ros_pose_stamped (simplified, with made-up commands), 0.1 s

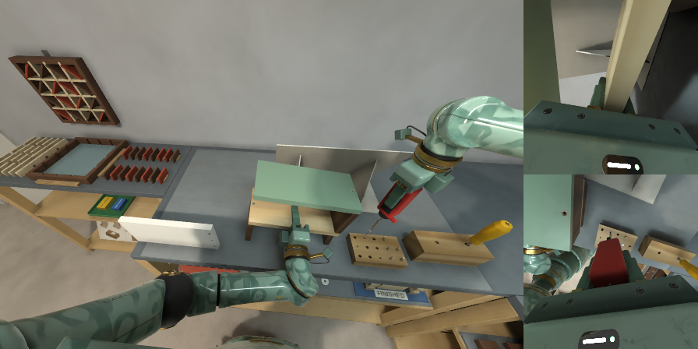R 435 -306 254, 0 0 -100, 49 -87 0, 42. L 474 -68 108, 100 3 1, 0 16 -99, 18. Base. Head 5 46. Camera 130 6 626, 70 6 -72, 8 -100 0
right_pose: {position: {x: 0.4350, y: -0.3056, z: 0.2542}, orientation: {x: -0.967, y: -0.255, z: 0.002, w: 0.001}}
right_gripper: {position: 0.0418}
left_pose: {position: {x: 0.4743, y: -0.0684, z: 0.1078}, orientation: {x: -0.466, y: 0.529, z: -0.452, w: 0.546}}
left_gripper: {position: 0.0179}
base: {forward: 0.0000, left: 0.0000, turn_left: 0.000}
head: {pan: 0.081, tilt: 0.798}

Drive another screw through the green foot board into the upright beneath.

right_pose: {position: {x: 0.4424, y: -0.3053, z: 0.2717}, orientation: {x: -0.967, y: -0.255, z: 0.002, w: 0.001}}
right_gripper: {position: 0.0318}
left_pose: {position: {x: 0.4742, y: -0.0683, z: 0.1079}, orientation: {x: -0.464, y: 0.531, z: -0.450, w: 0.548}}
left_gripper: {position: 0.0000}
